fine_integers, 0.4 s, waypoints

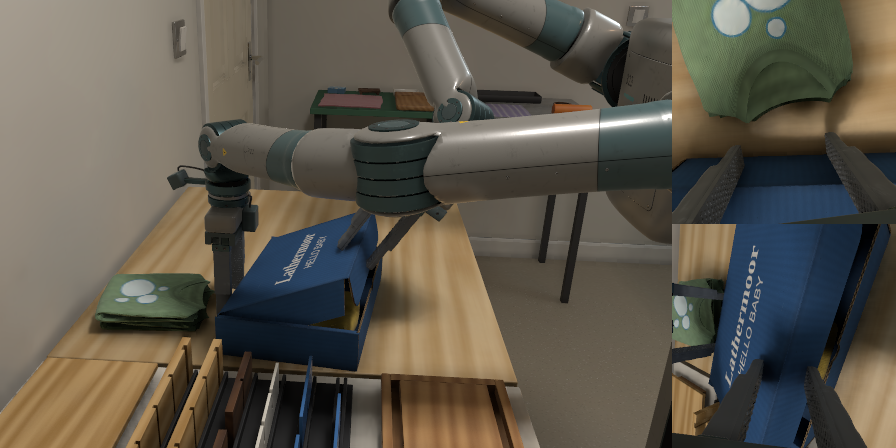R 541 43 135, 55 1 -83, -83 0 -56, 44. L 751 30 38, 1 0 -100, -1 -100 0, 87. Base. Camera 539 981 557, 4 -93 -37, -100 -5 3
54147,4289,13547,-18876,18804,-5637,4441,75147,2962,3792,-31382,186,-180,8678,0,0,0

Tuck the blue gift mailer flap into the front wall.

54556,4329,13373,-18808,18710,-5690,4390,74946,2878,3770,-31387,40,-48,8665,-2,-2,-3
